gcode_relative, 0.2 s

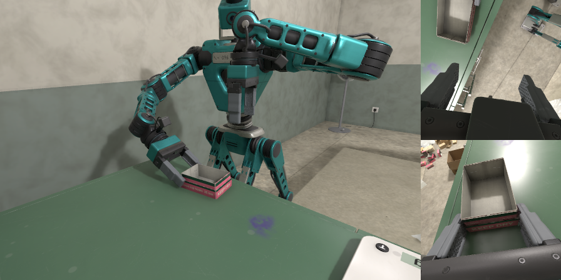R 488 197 23, -14 82 -55, 99 17 0, 75. L 369 281 180, 1 -1 -100, -97 -26 -1, 94. Camera 860 639 315, -68 -66 -32, -69 72 -2

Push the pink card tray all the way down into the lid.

T1 G91 G1 X0.0 Y0.0 Z0.0 A0.0 B0.0 C0.0 S93.3
